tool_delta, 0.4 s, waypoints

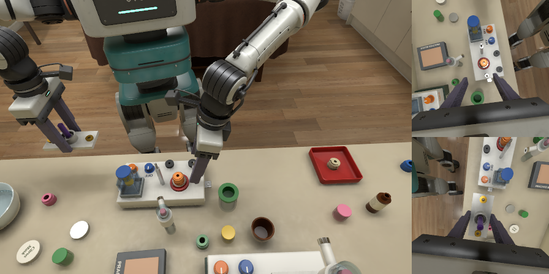R -386 455 399, 0 100 0, 2 0 -100, 57. L -45 486 328, -26 96 0, 1 0 100, 75. Base. Camera 663, -3 76 65, 100 4 0

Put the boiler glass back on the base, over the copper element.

R500500500500500500494 L407473526501534496500 B500500500
